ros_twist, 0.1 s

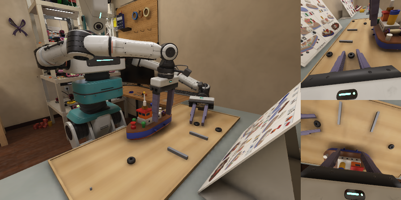R 527 14 916, -10 -1 -99, 3 -100 1, 84. L 607 185 847, 26 -87 -42, -96 -29 0, 44. Base. Camera 890 -449 1161, -65 70 -29, 74 67 -3

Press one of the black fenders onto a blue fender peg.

right_twist: {linear: {x: 0.000, y: 0.000, z: 0.000}, angular: {x: 0.00, y: 0.00, z: 0.00}}
right_gripper: {position: 0.084}
left_twist: {linear: {x: 0.000, y: 0.000, z: 0.000}, angular: {x: 0.00, y: 0.00, z: 0.00}}
left_gripper: {position: 0.004}
cmd_vel: {linear: {x: 0.000, y: 0.000}, angular: {z: 0.00}}
